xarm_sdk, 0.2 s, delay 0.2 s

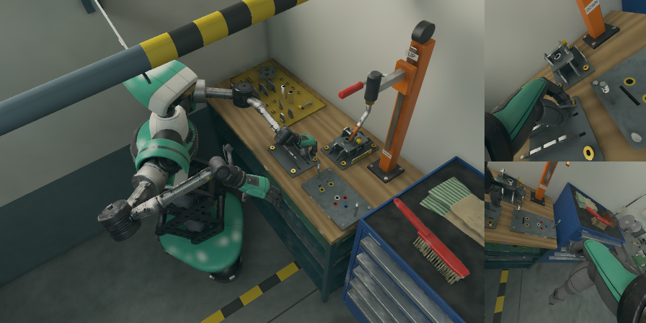R 420 -355 277, 0 0 -100, 100 0 0, 96, tips 15 -12 123, 21 106 124, 4 106 125, -13 107 122, -28 104 102. L 622 -16 74, 5 1 -100, -85 -52 -5, 1, tips 15 -38 124, 24 -54 125, 7 -54 125, -10 -42 56, -22 -41 51. Base. Camera 503 -985 1217, -12 64 -76, 99 1 -15
right.set_servo_cartesian([420.3, -355.1, 277.5, -179.9, 0.0, 90.0])
right.set_gripper_position(850)
right.move_thumb(14.9, -12.0, 123.1)
right.move_index(21.1, 105.6, 124.2)
right.move_middle(3.9, 106.3, 125.3)
right.move_ring(-12.6, 106.7, 121.6)
right.move_little(-28.2, 104.3, 102.2)
left.set_servo_cartesian([621.7, -16.2, 74.0, -177.3, -0.9, -58.6])
left.set_gripper_position(7)
left.move_thumb(15.1, -38.4, 123.8)
left.move_index(23.7, -54.4, 124.8)
left.move_middle(6.9, -54.0, 125.4)
left.move_ring(-10.4, -42.0, 56.1)
left.move_little(-21.9, -41.4, 50.7)
base.move(0.0, 0.0, 0.0)

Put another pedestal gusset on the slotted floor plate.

right.set_servo_cartesian([420.1, -354.9, 277.9, -180.0, 0.0, 90.0])
left.set_servo_cartesian([622.4, -15.3, 48.0, -177.1, -1.3, -58.7])
left.set_gripper_position(0)
left.move_thumb(17.0, -56.3, 116.6)
left.move_index(21.9, -46.2, 121.4)
left.move_middle(5.6, -44.4, 120.3)
left.move_ring(-10.6, -42.2, 55.8)
left.move_little(-21.3, -40.9, 51.6)
base.move(-0.1, -0.1, 0.0)
